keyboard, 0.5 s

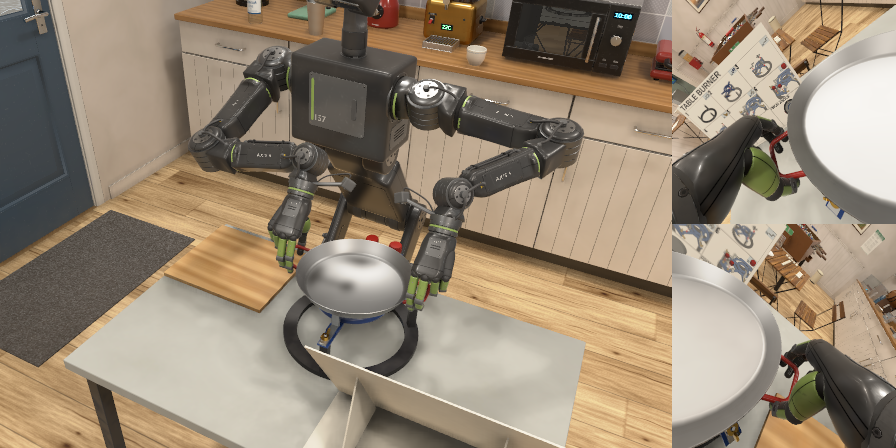R -64 806 1062, 0 100 -1, -40 -1 -92, 45, tips 13 16 124, 23 83 125, 6 69 124, -10 43 56, -22 41 51. L 203 804 941, 1 100 1, 39 -1 92, 47, tips 14 -15 124, 23 -84 125, 6 -71 124, -10 -43 56, -22 -42 51. Base. Camera 967, 2 56 83, 100 -3 0

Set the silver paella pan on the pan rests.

R> f2 w1 x17 thumb 2 0 0 L> f3 x18
